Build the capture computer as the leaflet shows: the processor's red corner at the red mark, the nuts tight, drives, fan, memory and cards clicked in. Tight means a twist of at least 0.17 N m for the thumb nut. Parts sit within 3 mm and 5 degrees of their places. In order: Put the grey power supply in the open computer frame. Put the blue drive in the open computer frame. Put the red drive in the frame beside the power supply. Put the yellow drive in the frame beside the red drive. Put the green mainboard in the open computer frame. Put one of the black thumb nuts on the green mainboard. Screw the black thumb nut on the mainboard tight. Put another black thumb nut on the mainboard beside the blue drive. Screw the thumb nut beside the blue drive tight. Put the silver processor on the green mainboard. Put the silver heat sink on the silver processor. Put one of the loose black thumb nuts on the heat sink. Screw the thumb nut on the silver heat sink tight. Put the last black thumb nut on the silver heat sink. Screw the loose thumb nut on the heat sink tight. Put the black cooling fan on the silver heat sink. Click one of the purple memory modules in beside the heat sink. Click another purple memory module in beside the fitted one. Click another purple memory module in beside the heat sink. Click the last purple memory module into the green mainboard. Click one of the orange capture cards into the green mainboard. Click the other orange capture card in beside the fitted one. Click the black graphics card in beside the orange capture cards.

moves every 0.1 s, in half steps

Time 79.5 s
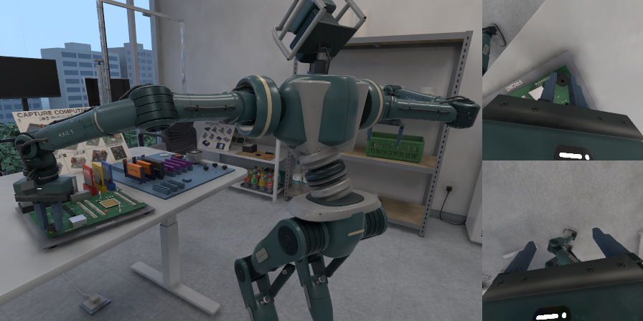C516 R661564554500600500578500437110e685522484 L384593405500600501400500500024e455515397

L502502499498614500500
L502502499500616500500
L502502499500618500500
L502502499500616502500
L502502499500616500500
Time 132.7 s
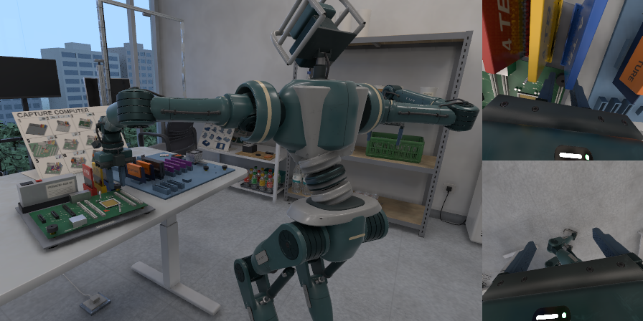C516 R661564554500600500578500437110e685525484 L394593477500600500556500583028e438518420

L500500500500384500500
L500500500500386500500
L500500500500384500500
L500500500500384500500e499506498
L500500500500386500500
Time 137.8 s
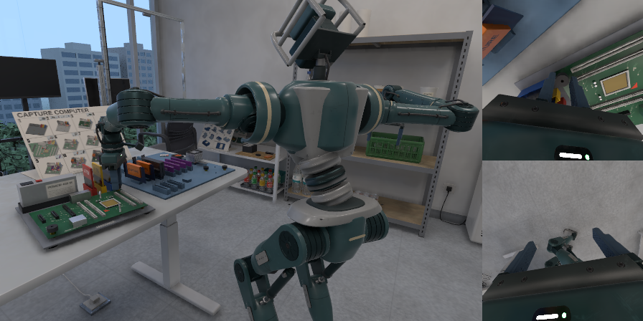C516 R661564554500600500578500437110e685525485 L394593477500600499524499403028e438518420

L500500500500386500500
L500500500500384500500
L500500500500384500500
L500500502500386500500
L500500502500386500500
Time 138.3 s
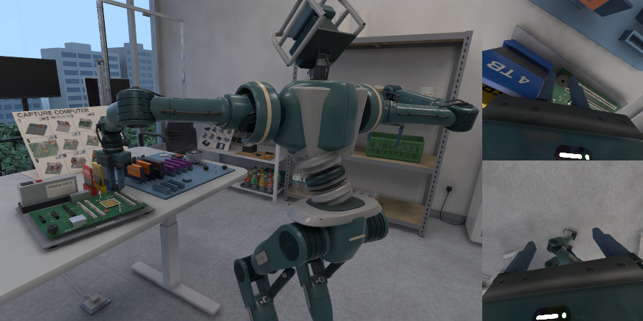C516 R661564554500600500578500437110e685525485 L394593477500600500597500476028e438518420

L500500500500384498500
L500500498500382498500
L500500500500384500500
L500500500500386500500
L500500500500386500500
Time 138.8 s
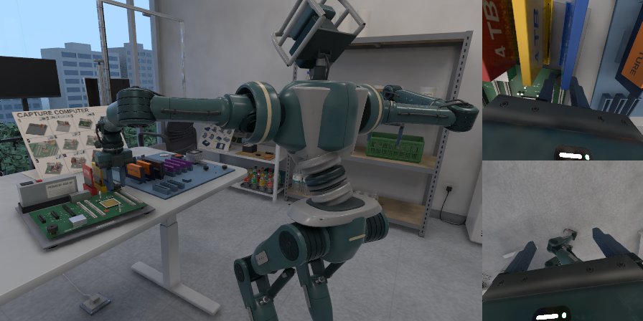C516 R661564554500600500578500437110e685525485 L394593477500600500565500576028e438518420

L500500500500384500500
L500500500500384498500
L500500500500384498500
L500500500498384500500
L500500500498384500500
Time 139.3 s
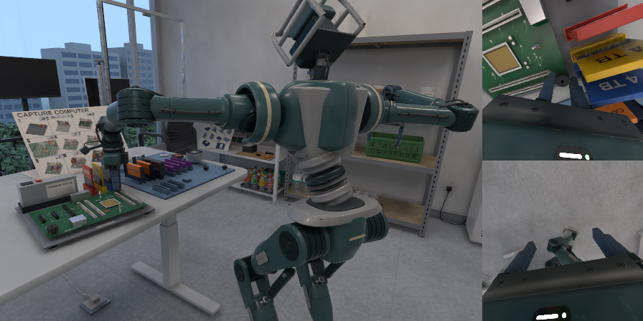C516 R661564554500600500578500437110e685525485 L394593477500600499462501593028e438517420

L500500500500386500500
L500500500500384500500e501504496
L500500500500386500500
L500500500500384500500
L500500500500384500500
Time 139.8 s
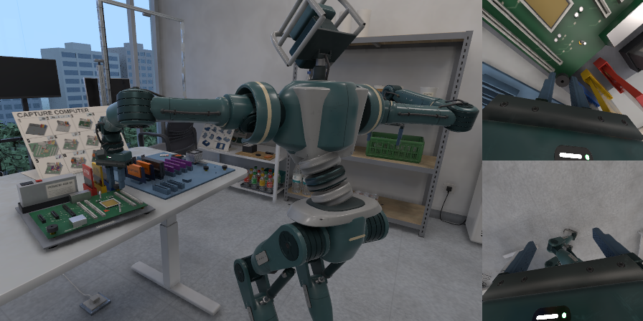C516 R661564554500600500578500437110e685525485 L394593477500600499400500509028e438518420

L500500500500392500500
L500500500500432500500
hold
hold
L500500500500500500500
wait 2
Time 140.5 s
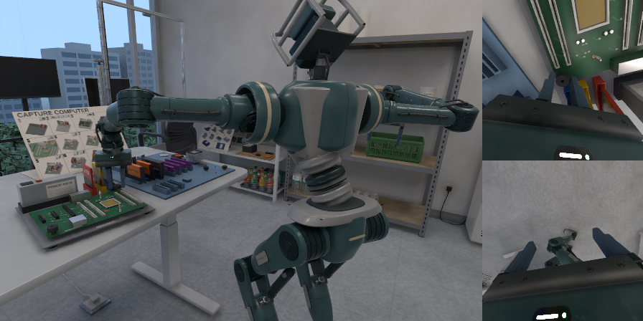C516 R661564554500600500578500437110e685525485 L394593477500600500405500468028e438518420

L500500500500550500472
L500500500500598500500
L500500500500614500500
L500500500502616500500
L500500500502616500500
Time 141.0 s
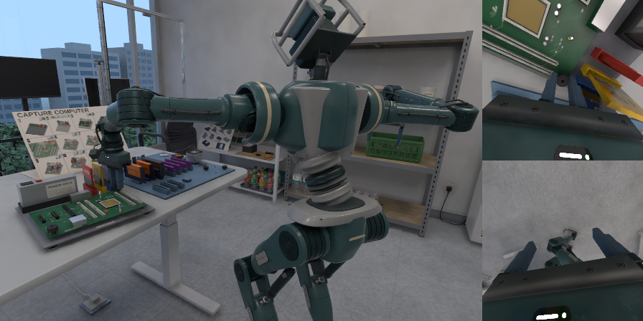C516 R661564554500600500578500437110e685525485 L394593477500600500417500555022e438518420

L500500500500616502500
L500500500500616502500
L500500500500614500500
L500500500500616500500
L500500500502614500500
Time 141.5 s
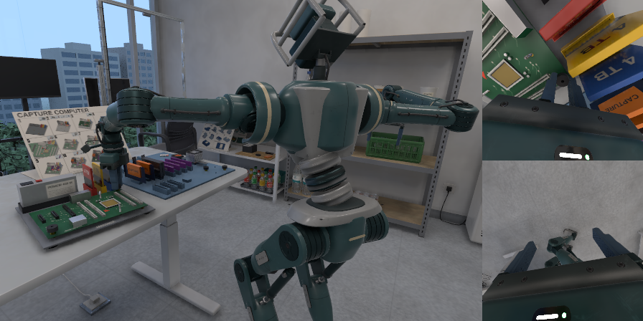C516 R661564554500600500578500437110e685525485 L394593477500600499511501599022e438518420

L500500500502614500500
L500500500500616500500
L500500500500616500500
L500500500500616500500
L500500500502614500500
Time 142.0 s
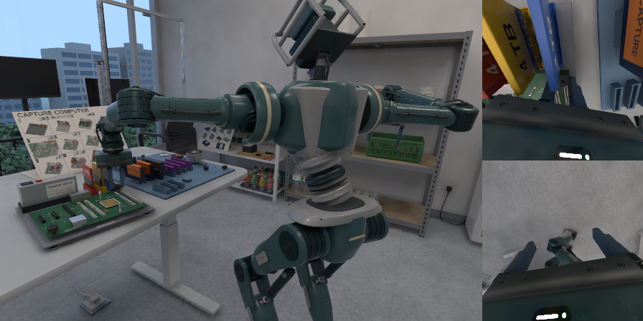C516 R661564554500600500578500437110e685525485 L394594477500600499593500536022e438518420

L500500500502616500500
L500500500500614500500
L500500500500614500500e498508500
L500500500500616500500
L500500500502614500500
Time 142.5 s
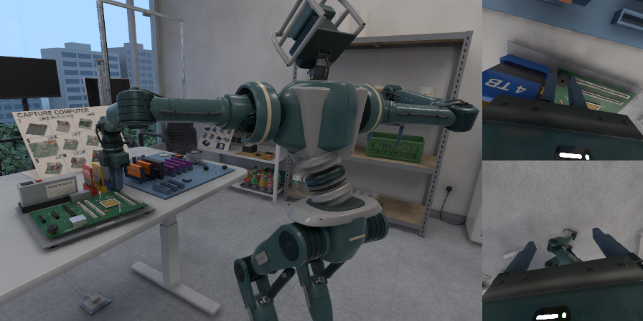C516 R661564554500600500578500437110e685525485 L394594477500600500575499434022e438518420

L500500500502618500500
L500500500502616500500
L500500500501616502500
L500500500501616502500
L500500500502616500500
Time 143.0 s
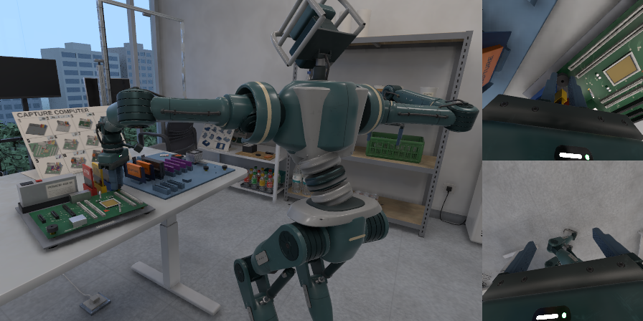C516 R661564554500600500578500437110e685525485 L394594477500600500476500403022e438518420

L500500500500608500500
L500500500500568500500
L500500500500524500500
hold
hold
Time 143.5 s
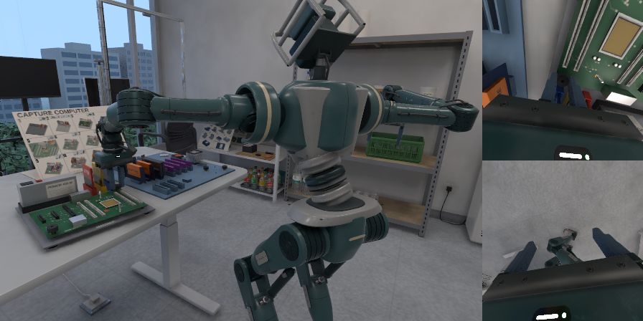C516 R661564554500600500578500437110e685525485 L394594477500600499439500421022e438518420

L500500500500452500510
L500500500500402500506
L500500500500386500500
L500500500500384500500
L500500500500384500500
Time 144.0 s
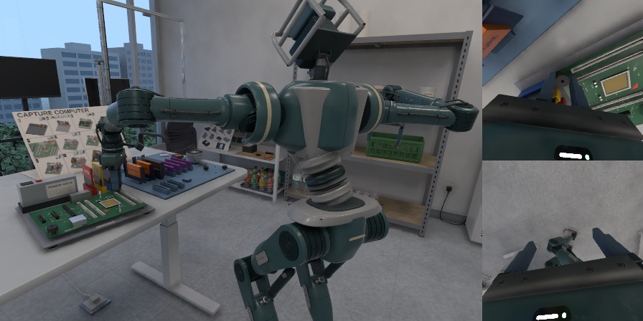C516 R661564554500600500578500437110e685525485 L394594477500600500525500403028e438518420

L500500500500386500500
L500500500500384500500
L500500500500384500500
L500500500500386498500
L500500500500386498500
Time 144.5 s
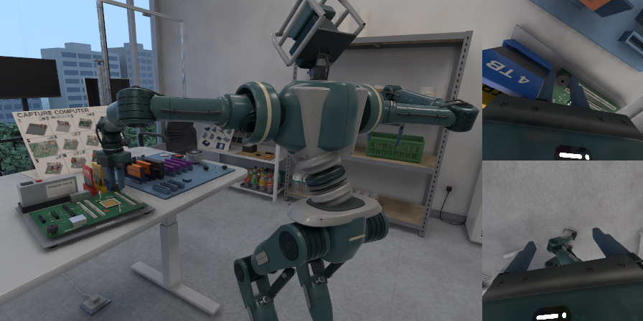C516 R661564554500600500578500437110e685525485 L394594477500600500597500478028e438517420

L500500500500386500500
L500500500498386500500e499510498
L500500500498384500500
L500500502500384500500
L500500498500386500500
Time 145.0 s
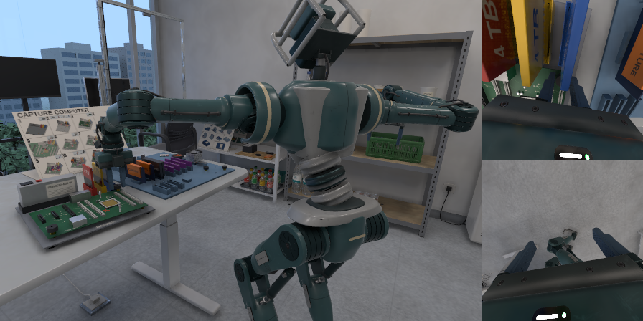C516 R661564554500600500578500437110e685525485 L394594477500600499565501576028e438518420

L500500500500386500500
L500500500500384500500
L500500500500384500500
L500500500500386500500
L500500500500386500500
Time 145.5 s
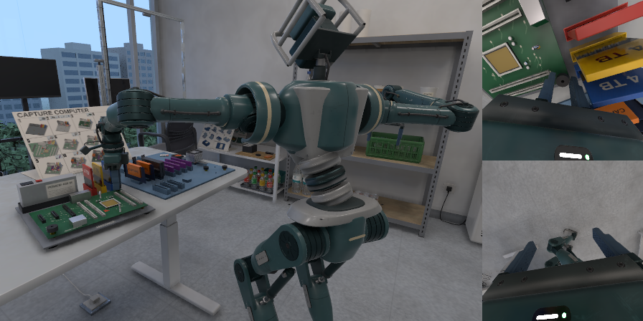C516 R661564554500600500578500437110e685525485 L394594477500600499463501593028e438518420

L500500500502384500500
L500500500502384500500
L500500500500384498500
L500500500500384498500
L500500500500386500500
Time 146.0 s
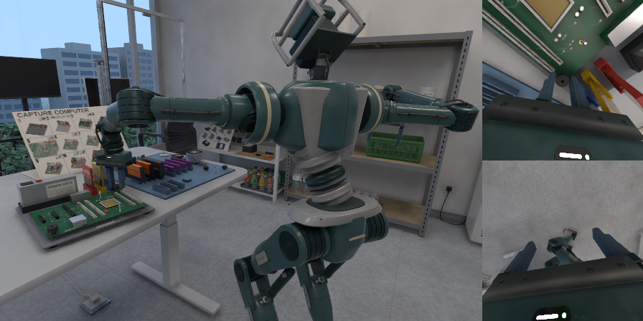C516 R661564554500600500578500437110e685525485 L394594477500600500400500509028e438518420

L500498500498394500500
L500500500500432500500
L500502500500476500500
hold
hold
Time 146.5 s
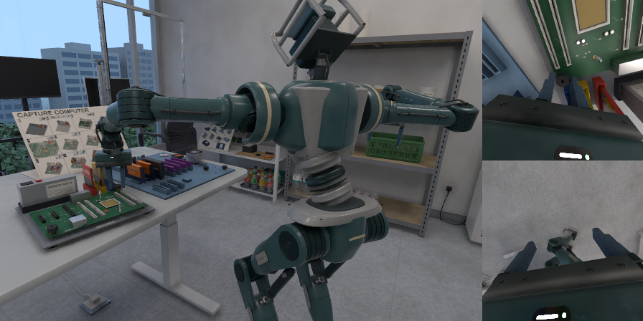C516 R661564554500600500578500437110e685525485 L394594477500600500405500468028e438518420

L500500500500546500472
L500500500500590500500
L500500500500606500500
L500500500502608500500
L500500500502606500500
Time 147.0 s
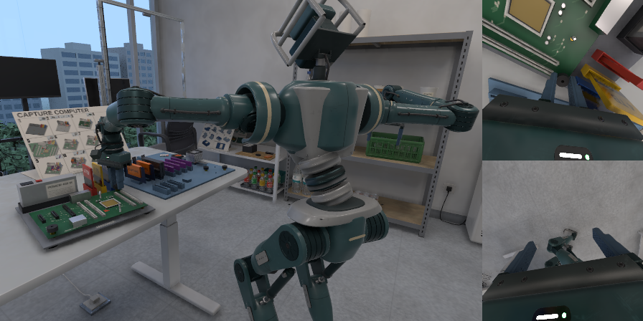C516 R661564554500600500578500437110e685525485 L394594477500600500409500541022e438518420

L500500500500606502500
L500500500500606502500
L500500500500608500500
L500500500500606500500
L500500500500606500500
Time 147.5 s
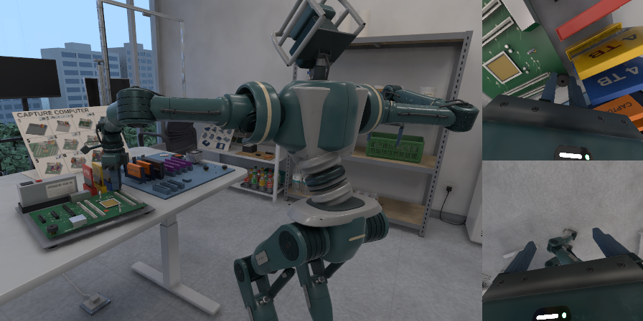C516 R661564554500600500578500437110e685525485 L394594477500600500497500600022e438518420

L500500500500608500500
L500500500500606500500
L500500500500608500500
L500500500500608500500
L500500500502608500500
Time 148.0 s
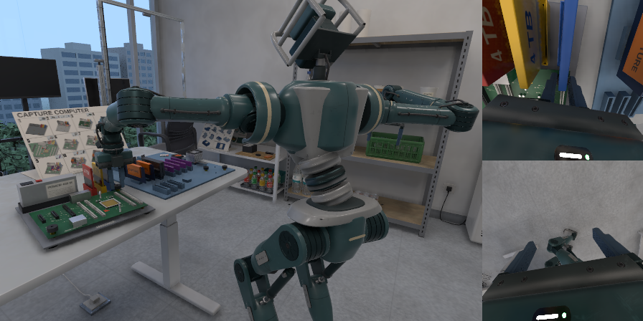C516 R661564554500600500578500437110e685525485 L394594477500600499583500556022e438518420

L500500500502608500500e501504494
L500500500500608500500
L500500500500608500500
L500500500500606500500
L500500500500606500500
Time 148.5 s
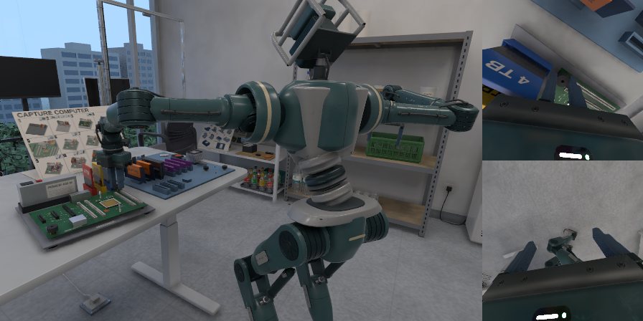C516 R661564554500600500578500437110e685525485 L394594477501600500595499468022e438518420

L500500500500606502500
L498500500501608502500
L498500500502606500500
L498500500502606500500
L500500500502608500500
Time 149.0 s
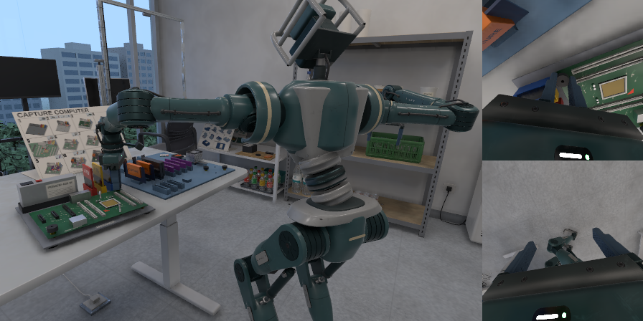C516 R661564554500600500578500437110e685525485 L394594477500600499513499401022e438518420

L500500500502602500500
L500500500502578500500
L500500500500472500500
hold
hold
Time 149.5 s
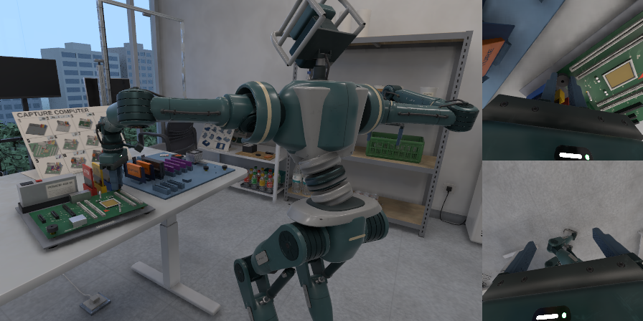C516 R661564554500600500578500437110e685525485 L394594477500600499497499400022e438518420

hold
hold
L500500500500520500500
L500500500500540500500
L500500500500548500500
L500500500500546500500
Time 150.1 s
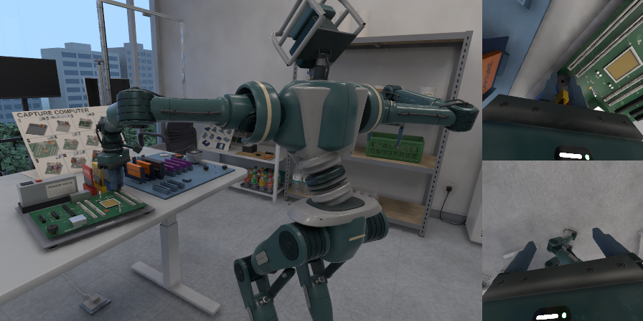C516 R661564554500600500578500437110e685525485 L394594477500600499478499402022e438518420

L500500500500530500500
hold
hold
L500500500500518500500
L500500500500530500500
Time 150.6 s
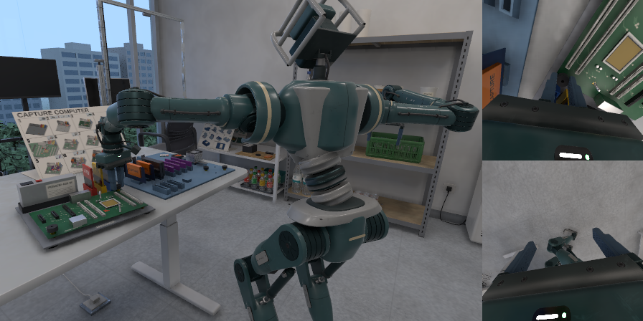C516 R661564554500600500578500437110e685525485 L394594477500600499458499409022e438518420

L500500500500522500500
hold
hold
L500500500500500500530
hold
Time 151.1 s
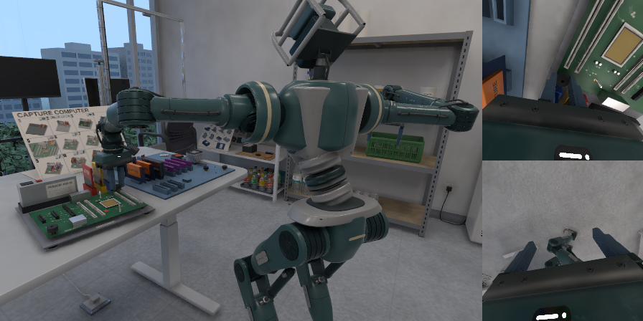C516 R661564554500600500578500437110e685525485 L394594477500600499450499413023e438518420

hold
L500496500500498500500
L499474504500486500500
L500450508500470500500
L502434509500454500500
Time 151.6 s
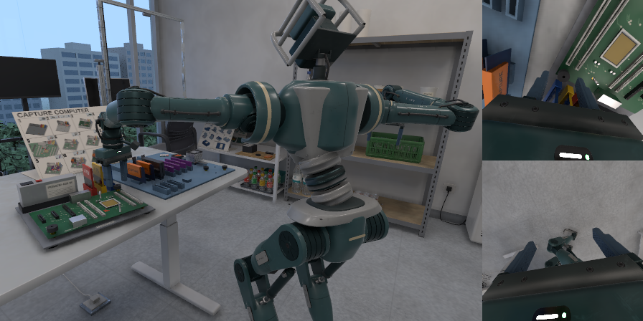C516 R661564554500600500578500437110e685525485 L394588478500600499461499408052e438517420

L502428511500440500500
L499432512500432500500
L499444514500428500500
L501462513500424500500
L501478513500424500500
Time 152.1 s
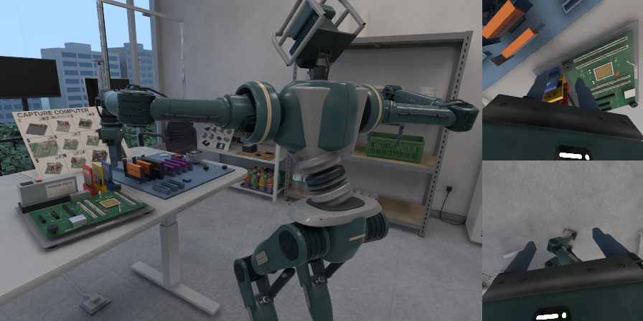C516 R661564554500600500578500437110e685525485 L394572481500600500524500403052e438517420

L501488515500424498500
L500496516500428498500
L500500510500454500500
hold
hold
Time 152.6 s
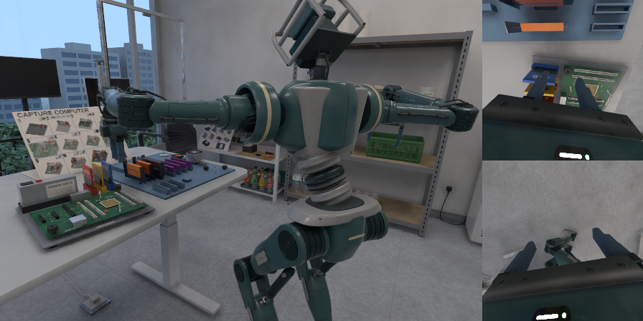C516 R661564554500600500578500437110e685525485 L394570484500600500567500426052e437519422

hold
L500500500 B503499498
B512497493
B524494486
B536490480
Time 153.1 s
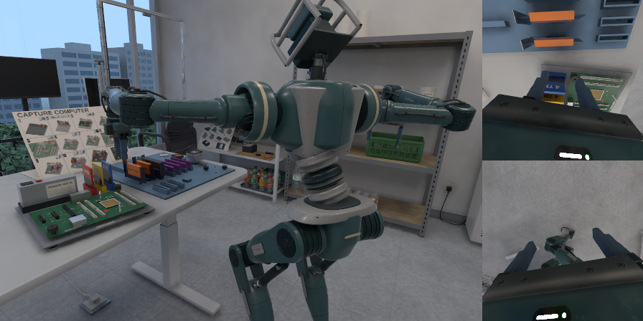C516 R662563558500600500576500435110e685525487 L393570496500600500565500424052e435519430

B546487474
B553484469
B557483466
B560482465
B559483466
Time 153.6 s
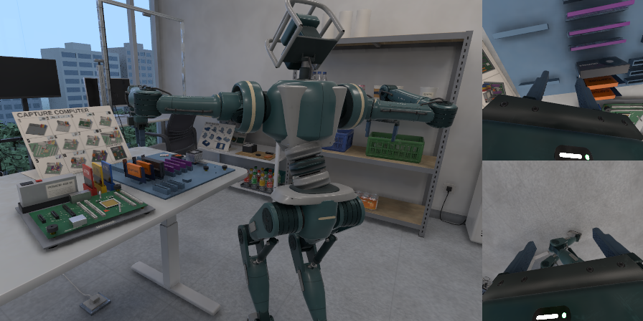C516 R668564577500600500567500426110e682525503 L394570549500600500555500416052e427519476

B555484468
B548486472
B540489476
B529492483
B517495490
